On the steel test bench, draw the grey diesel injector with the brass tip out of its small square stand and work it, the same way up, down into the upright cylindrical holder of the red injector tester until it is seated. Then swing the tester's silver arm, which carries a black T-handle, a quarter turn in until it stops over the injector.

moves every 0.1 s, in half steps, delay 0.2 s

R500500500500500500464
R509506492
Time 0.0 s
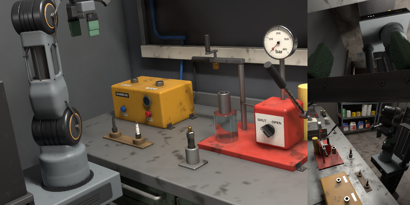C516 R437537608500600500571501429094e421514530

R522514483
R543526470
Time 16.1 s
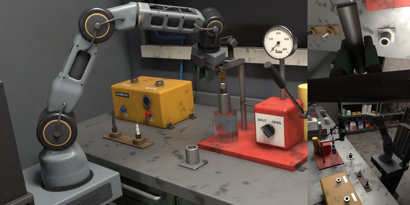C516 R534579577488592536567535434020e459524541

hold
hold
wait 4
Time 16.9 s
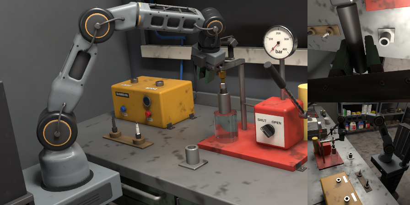C516 R535579577488592536567535434031e459524541

hold
R500498500500500500536
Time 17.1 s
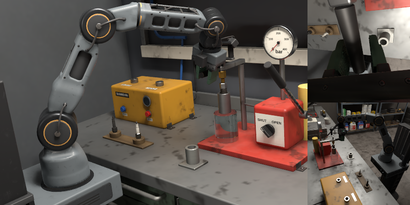C516 R535579577487592536568535435034e459525541

R498486491
R493470480
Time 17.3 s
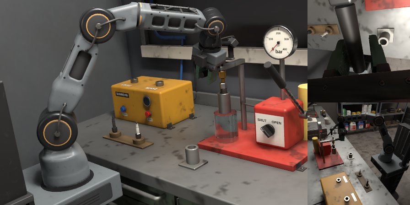C516 R535579577487592536568535435042e459525541

R488450465
R486436456
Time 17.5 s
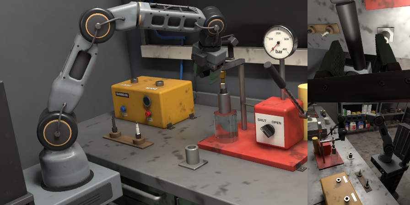C516 R534576575487592536568535435060e458524540

R483426456
R483428465
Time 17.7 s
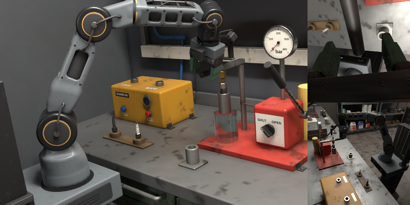C516 R533570571488592536568535435070e456523538

R487442476
R491460487
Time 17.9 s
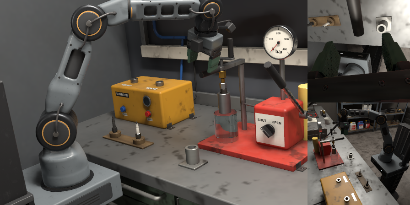C516 R531562567488592536568535435070e454521537

R496480493
hold
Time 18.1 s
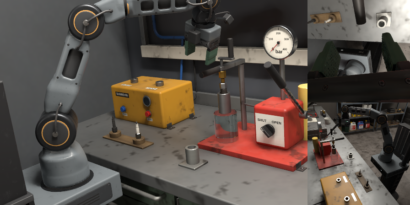C516 R530558565487592536568535435070e453521536

R501500502
hold
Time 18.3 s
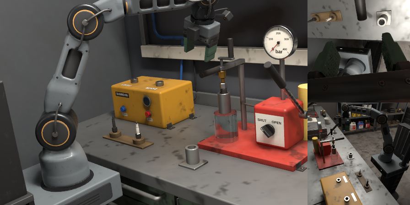C516 R530557565487592536568534435070e453521536

hold
hold
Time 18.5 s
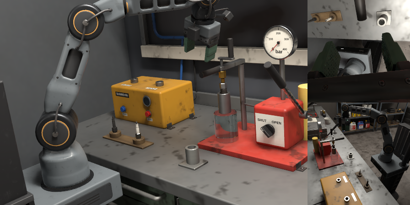C516 R530557565487592536568535435070e453521536

hold
hold
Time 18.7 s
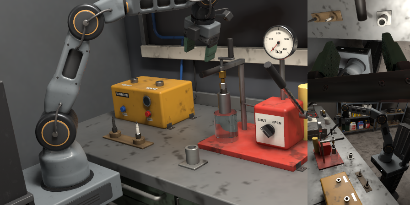C516 R530557565487592536568535435070e453521536

hold
hold
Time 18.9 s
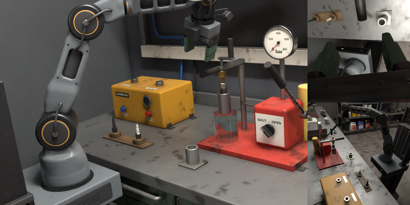C516 R530557565487592536568535435070e453521536

hold
hold
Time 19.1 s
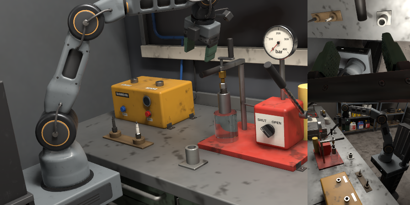C516 R530557565487592536568535435070e453521536

hold
hold
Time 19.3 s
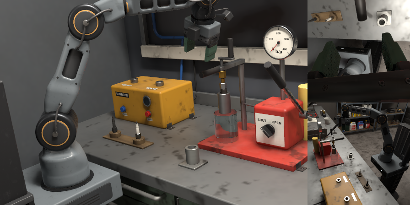C516 R530557565487592536568535435070e453521536

done
